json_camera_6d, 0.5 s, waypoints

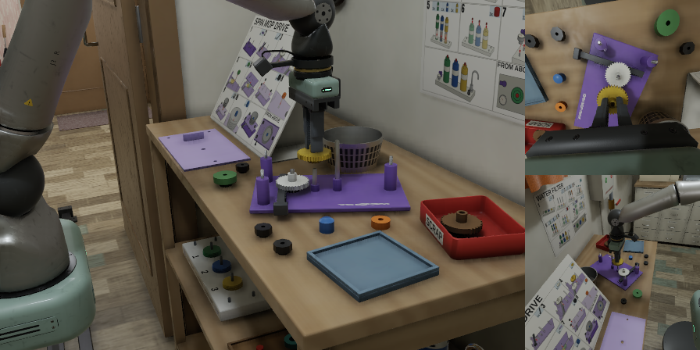R 90 -55 1015, 5 93 35, -32 -32 89, 14. Base. Camera 1214, -5 -93 -35
{"arm": {"position": [0.090, -0.055, 1.015], "rotation": [-0.945, 0.158, -0.285, -0.322, -0.321, 0.891], "gripper": 0.014}, "base": [0.000, 0.000, 0.000]}

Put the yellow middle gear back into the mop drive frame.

{"arm": {"position": [0.092, -0.025, 1.026], "rotation": [-0.944, 0.161, -0.287, -0.325, -0.318, 0.891], "gripper": 0.000}, "base": [0.000, 0.000, 0.000]}
